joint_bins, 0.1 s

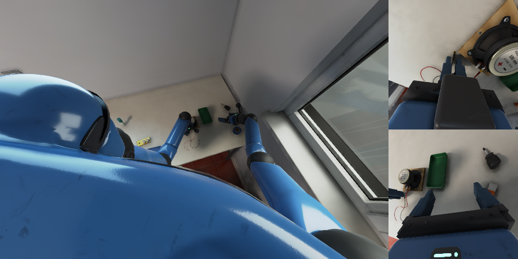R joints -11 32 41 46 -53 118, 652 23 105, 30 64 -71, 80 -57 -18, 94. L joints 5 4 79 0 -83 66, 451 246 26, 0 0 -100, 95 -33 0, 12. Torso joints 819. Camera 88 25 924, 41 18 -89, 40 -92 0

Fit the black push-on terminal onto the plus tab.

128 128 128 128 128 128 255 128 129 124 128 131 128 33 128
